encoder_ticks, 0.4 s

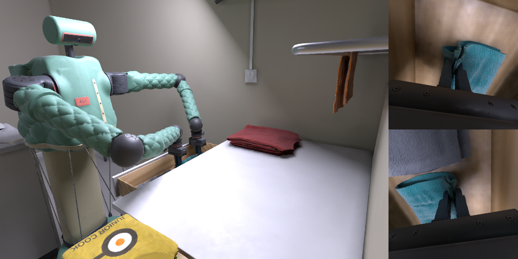R joints 70 -2 -105 103 64 -83 30, 467 291 709, 6 -1 -100, -98 18 -6, 11. L joints 85 83 -121 125 64 -59 -50, 500 477 708, 6 -1 -100, 98 -17 6, 8. Torso joints 650. Base. Camera 1149 -681 1285, -48 83 -29, 87 49 -4
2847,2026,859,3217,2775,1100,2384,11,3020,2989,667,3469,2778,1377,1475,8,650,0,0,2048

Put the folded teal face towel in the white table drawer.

2838,2023,853,3213,2771,1102,2386,6,3009,2989,663,3468,2765,1386,1480,6,650,0,0,2048
